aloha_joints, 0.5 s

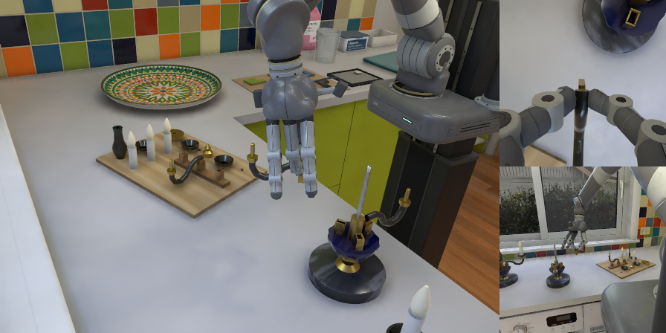R joints -5 34 19 85 -22 82 -56, 589 230 199, -18 14 -97, 60 80 1, 7, tips 0 -17 175, 30 94 176, 0 13 178, -30 103 173. Torso joints 835. Camera 1015 836 609, -40 -76 -50, -90 44 5
[-0.091, 0.590, 0.325, 1.483, -0.387, 1.433, -0.972, 0.04, 0.000, -0.017, 0.175, 0.030, 0.094, 0.176, 0.000, 0.013, 0.178, -0.030, 0.103, 0.173, 0.835]

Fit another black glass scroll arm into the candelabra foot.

[-0.254, 0.563, 0.302, 1.525, -0.296, 1.291, -0.535, 0.00, 0.000, 0.003, 0.165, 0.030, 0.094, 0.176, 0.000, -0.021, 0.159, -0.030, 0.108, 0.170, 0.835]
